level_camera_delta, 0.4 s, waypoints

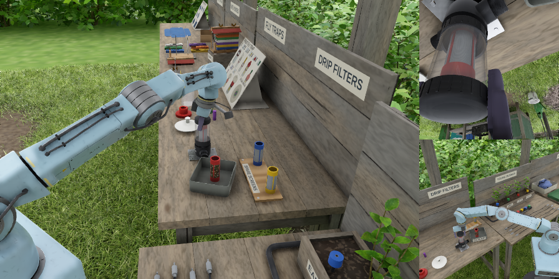R -29 531 1037, -20 98 4, -21 0 -98, 65. Camera 669, 0 49 87, 100 -1 0

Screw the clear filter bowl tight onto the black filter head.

R488500509501557500482
